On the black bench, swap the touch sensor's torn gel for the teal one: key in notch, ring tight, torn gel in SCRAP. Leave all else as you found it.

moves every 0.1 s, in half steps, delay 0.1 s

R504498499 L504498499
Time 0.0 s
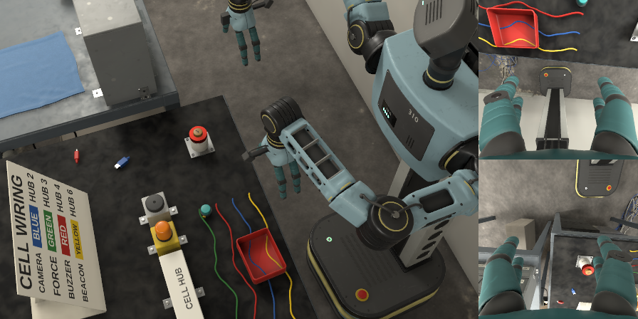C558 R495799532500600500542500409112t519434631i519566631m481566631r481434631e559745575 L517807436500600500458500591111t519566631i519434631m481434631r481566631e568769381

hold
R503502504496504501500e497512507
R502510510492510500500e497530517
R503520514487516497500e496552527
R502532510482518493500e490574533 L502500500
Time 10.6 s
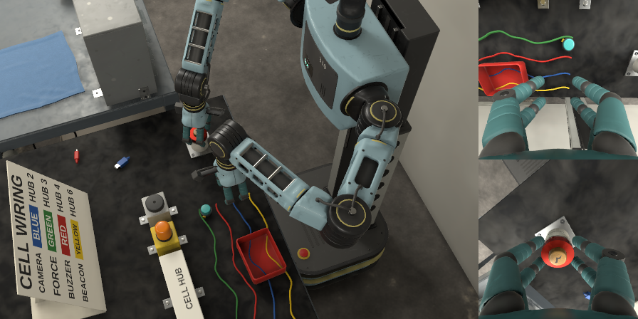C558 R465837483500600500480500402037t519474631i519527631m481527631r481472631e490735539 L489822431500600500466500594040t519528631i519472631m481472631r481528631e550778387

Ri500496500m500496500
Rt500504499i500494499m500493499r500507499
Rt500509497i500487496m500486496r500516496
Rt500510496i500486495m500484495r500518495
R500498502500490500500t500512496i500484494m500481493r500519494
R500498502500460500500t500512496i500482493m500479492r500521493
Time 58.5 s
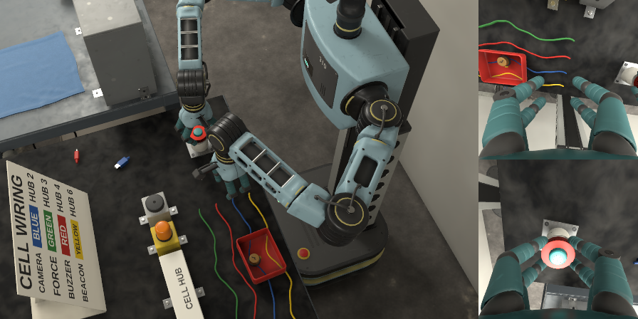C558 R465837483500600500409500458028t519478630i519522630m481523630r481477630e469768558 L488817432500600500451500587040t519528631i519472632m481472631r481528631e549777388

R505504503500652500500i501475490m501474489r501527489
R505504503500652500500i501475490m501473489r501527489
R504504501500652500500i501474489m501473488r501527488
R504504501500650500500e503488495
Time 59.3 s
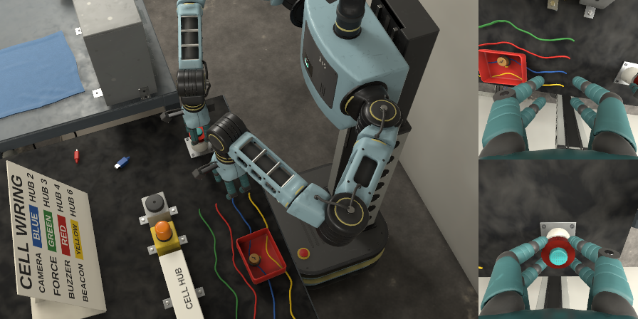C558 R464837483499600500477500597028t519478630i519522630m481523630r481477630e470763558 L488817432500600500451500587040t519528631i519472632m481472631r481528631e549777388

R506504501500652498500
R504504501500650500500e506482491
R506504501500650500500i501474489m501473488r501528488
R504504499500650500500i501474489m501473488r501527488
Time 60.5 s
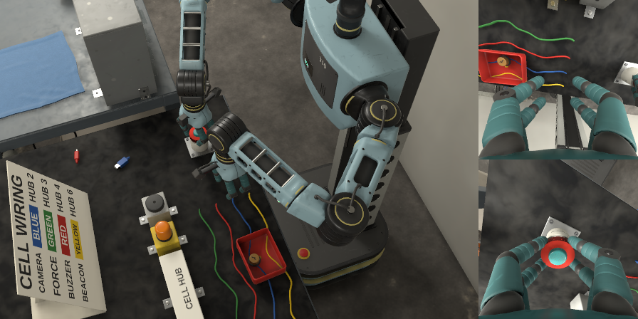C558 R465837483500600500564500424028t519478630i519522630m481522630r481477630e474752553 L488817432500600500451500587040t519528631i519472632m481472631r481528631e549777388

R502504502500600500500i501473488m501472488r501529487
R502504502500562500500i501473488m501473488r501529487
Ri501474488m501473488r501529487
Ri501473488m501472488r501529487
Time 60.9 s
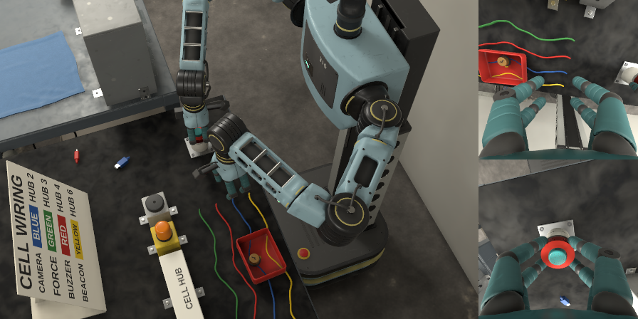C558 R465837483500600500515500401028t519478630i519521630m481522630r481477630e477748551 L488817432500600500451500587040t519528631i519472632m481472631r481528631e549777388

Rt499516495i501473488m501472488r501529487
Ri501473488m501472488r501529487
Ri501473488m501472488r501529487
Rt500509498i501485495m501484495r501517495
Rt500501500i500499500m500498500r500502500 L500500502
Rt500498500i500502500m500502500r500498500
Rt500496500i500504500m500504500r500496500
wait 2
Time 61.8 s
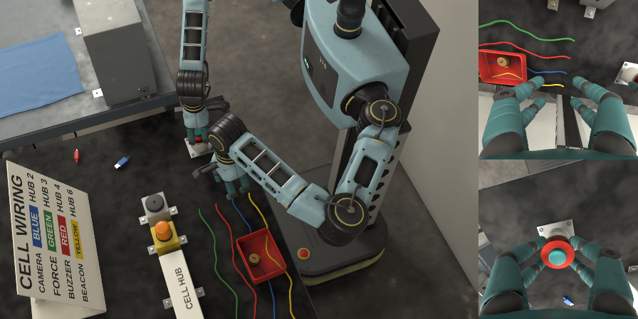C558 R465837483500600500513500401033t519475630i519524630m481525630r481474631e477747550 L488817432500600500451500587040t519528631i519472632m481472631r481528631e549777388

Rt500499500i500503500m500502500
Rt500498500i500503500m500502500r500499500
Rt500498501i500503501m500503501r500498501
Rt500498501i500503501
R500498502500482500500t500498501
R502500502500444500500
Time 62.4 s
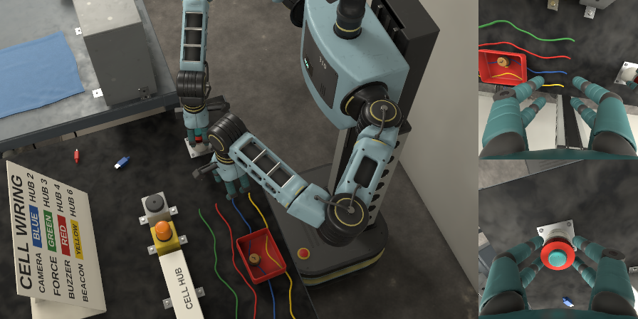C558 R465838483500600500513500401042t519471631i519529631m481529631r481471631e477747550 L488817432500600500451500587040t519528631i519472632m481472631r481528631e549777388

R502500502500404500500
R502500502500374500500
R501498504500358500500
R500498502500352500500
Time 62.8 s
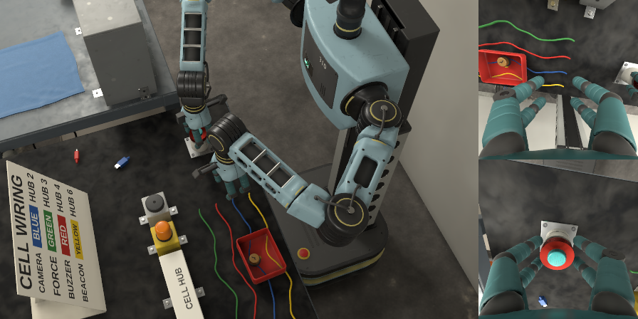C558 R465838483500600501555500417044t519470631i519530631m481530631r481470632e475750552 L488817432500600500451500587040t519528631i519472632m481472631r481528631e549777388

R502498502500350500500
R502500502500350500500
R502498502500350500500e490524510
R500498502500350500500
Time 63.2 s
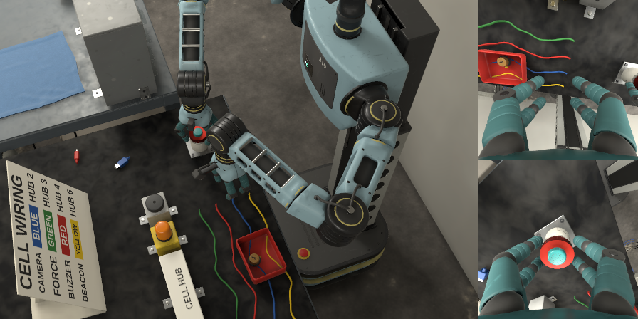C558 R465838483500600501600500490044t519470631i519530631m481530631r481470632e472755554 L488817432500600500451500587040t519528631i519472632m481472631r481528631e549777388

R502498502500350500500
R503498504500352500500
R503500504500352500500e493518508
R500498502500350500500
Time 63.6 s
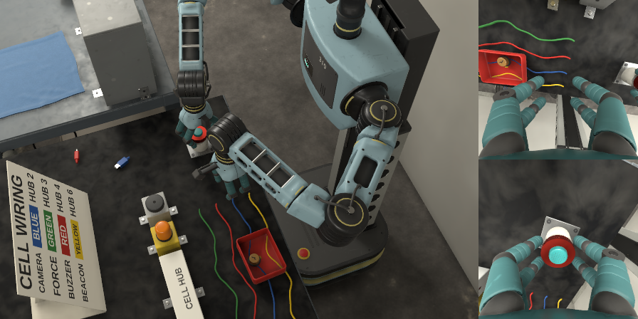C558 R465837483500600501570500571044t519470631i519530631m481530631r481470632e471759556 L488817432500600500451500587040t519528631i519472632m481472631r481528631e549777388

R500500502500350500500
R502498502500350500500
R502500502500350500500
R502498502500350500500e497514505
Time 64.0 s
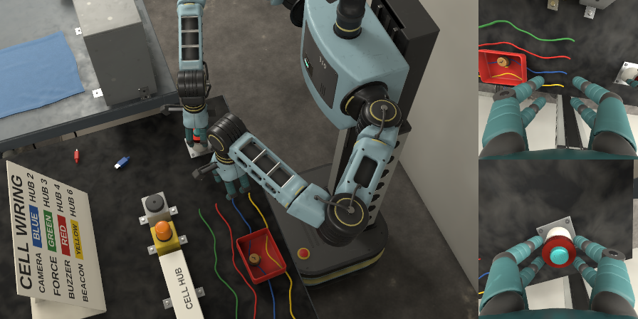C558 R465837483500600501489499599044t519470631i519530631m481530631r481470632e470763557 L488817432500600500451500587040t519528631i519472632m481472631r481528631e549777388

R500498502500350500500
R500498502500350498500
R502498502500350498500
R502498502500350500500
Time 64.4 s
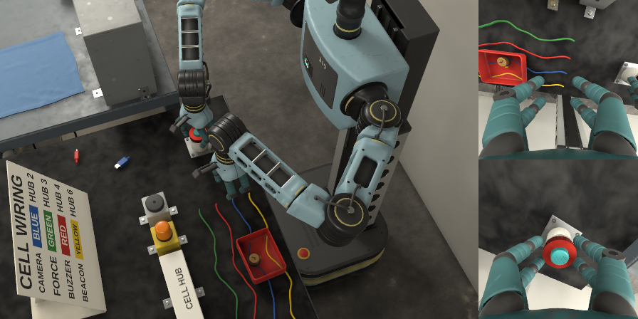C558 R465837483500600500416500554044t519470631i519530631m481530631r481470632e469765558 L488817432500600500451500587040t519528631i519472632m481472631r481528631e549777388

R503498504500350500500e498508500
R501498504500350500500
R500500502500350500500
R502500502500350500500
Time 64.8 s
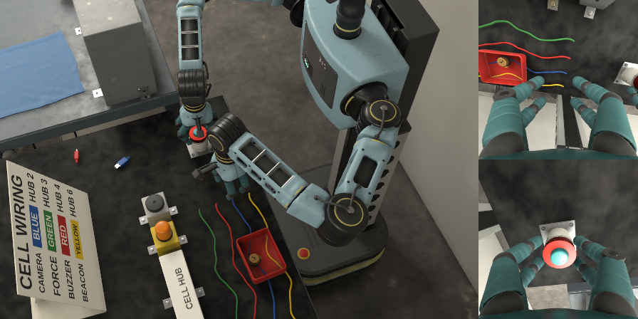C558 R465837483500600500405500468044t519470631i519530631m481530631r481470632e469767558 L488817432500600500451500587040t519528631i519472632m481472631r481528631e549777388

R502500502500356500500
R502498502500364500500
R500498502500390500500
R500498502500430500500
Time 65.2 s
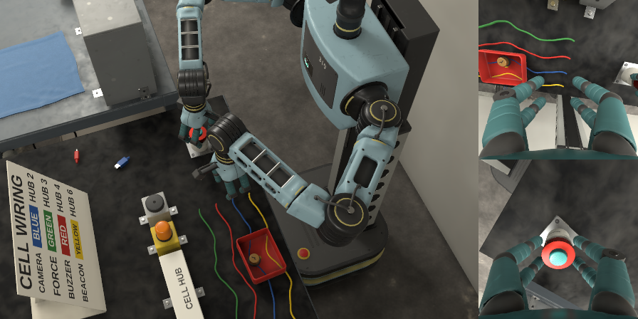C558 R465837483500600500462500407044t519470631i519530631m481530631r481470632e468770559 L488817432500600500451500587040t519528631i519472632m481472631r481528631e549777388

hold
hold
hold
hold
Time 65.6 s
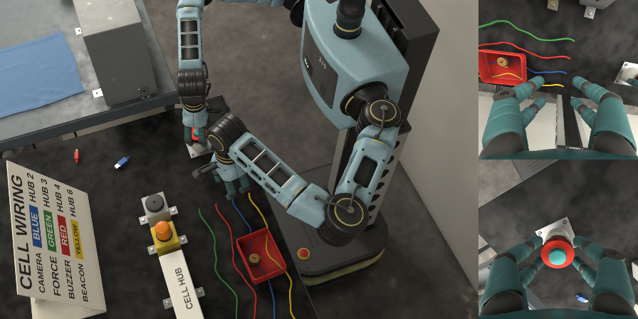C558 R465837483500600500492500400044t519470631i519530631m481530631r481470632e468771559 L488817432500600500451500587040t519528631i519472632m481472631r481528631e549777388

Rt500505500i500495500m500495500r500506500
hold
Rt500505500i500495500m500495500r500506500
Ri500498500m500498500r500502499
Rt500505498i500492498m500491498r500510497
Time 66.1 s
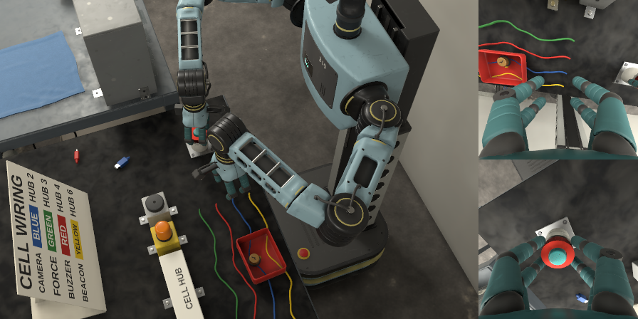C558 R465837483500600500492500400035t519474631i519526631m481526631r481473632e468771559 L488817432500600500451500587040t519528631i519472632m481472631r481528631e549777388

Rt500511497i500483495m500482495r500519494
R502500502500518500500t500513496i500480493m500478493r500523492e501492496
R502498502500558500500m500479492r500523492
R502498502500598500500t499510497i500485495m500481494r500520493
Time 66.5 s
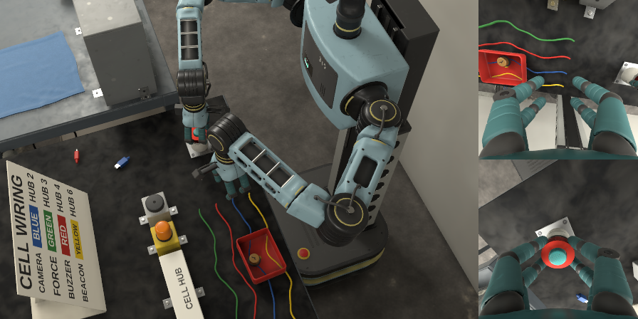C558 R465837483500600500490500401027t519478630i519521630m481524631r481476631e468770559 L488817432500600500451500587040t519528631i519472632m481472631r481528631e549777388

R502498502500628500500t499509497i500486495m500482494r500519494
R502498502500642500500i500485495
R502498502500648500500t500510497i500484494m500481493r500521493e503488493
R505498503500650500500
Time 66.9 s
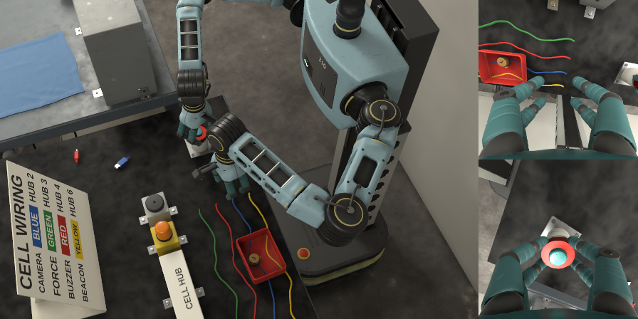C558 R465837483500600500431500428027t519478630i519521630m481524631r481476631e468769559 L488817432500600500451500587040t519528631i519472632m481472631r481528631e549777388

R505498503500650500500
R505498503500650500500
R505498503498650500500t499508498i500484495m500482494r500518494
R505498503498650500500e503484495
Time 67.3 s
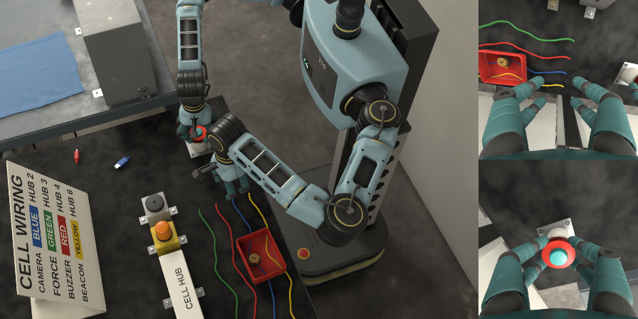C558 R465837483500600500400500508026t519479630i519522630m481524631r481477631e469767558 L488817432500600500451500587040t519528631i519472632m481472631r481528631e549777388

R505498503500650500500t499507498i500485495m500482494r500517494
R505498503500650500500
R507498503500650500500i500486496m500483495r500516495
R507498503500650500500t500507498e506482491
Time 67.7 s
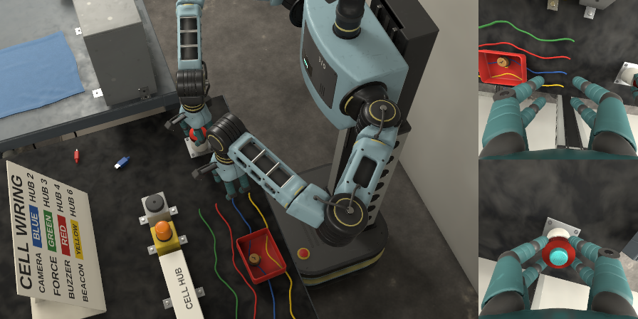C558 R464837483500600500444500583027t519479630i519522630m481524631r481477631e469764558 L488817432500600500451500587040t519528631i519472632m481472631r481528631e549777388

R506500501500648500500 Le500496500
R506498501500648500500
R506500501500650500500
R506500501500650500500
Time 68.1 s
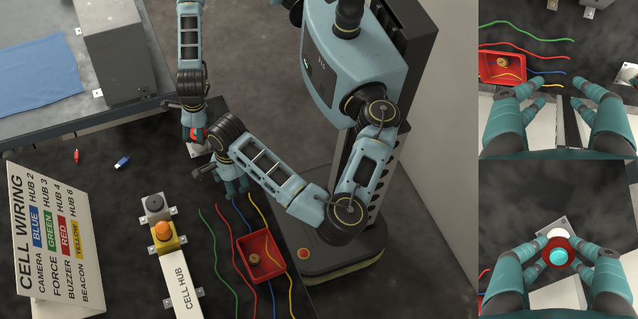C558 R464837483500600500528500596027t519479630i519522631m481524631r481477631e470761557 L488817432500600500451500587040t519528631i519472632m481472631r481528631e549776388

R506500501500650500500
R506498499500650500500e509476486
R506500499500650500500
R504500499500650500500
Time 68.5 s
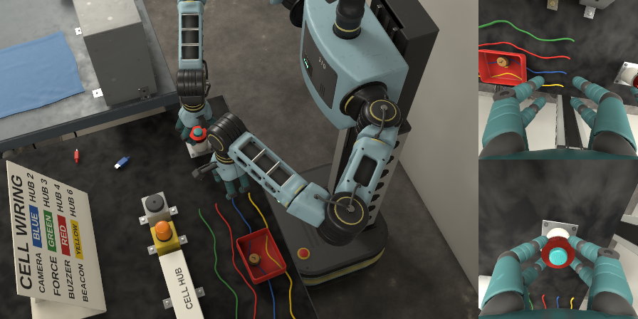C558 R465837484500600500592500538027t519478630i519521630m481524631r481476631e472757556 L488817432500600500451500587040t519528631i519472632m481472631r481528631e549776388

R504500499500650500500
R504500499500650500500
R504500499500650500500
R502500500500646500500
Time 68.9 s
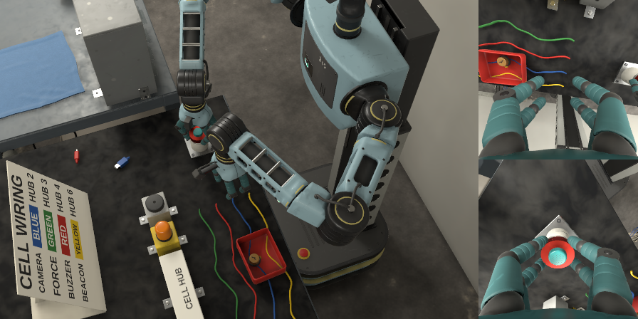C558 R465837484500600500588500452027t519478630i519521630m481523631r481476631e473753554 L488817432500600500451500587040t519528631i519472632m481472631r481528631e549776388

R502500500500638500500e516472480
R502500500500612500500
R502500502500568500500
hold
